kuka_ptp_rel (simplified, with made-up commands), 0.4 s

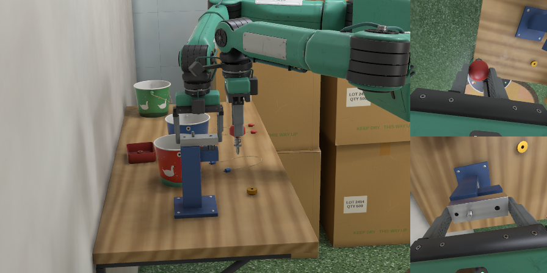R joints 95 26 -102 94 -87 80 -13, 603 -84 201, 0 0 -100, -98 18 0, 98. L joints 99 37 -93 105 -83 90 -123, 561 142 292, 0 0 -100, -18 -98 0, 34. Torso joints 691. Base. Camera 942 1497 734, -21 -93 -31, -97 23 -3

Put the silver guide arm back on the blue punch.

R: PTP_REL {A1 0.06, A2 -0.01, A3 -0.14, A4 0.16, A5 -0.17, A6 0.09, A7 0.25}
R: GRIP(109.9)
L: GRIP(24.5)
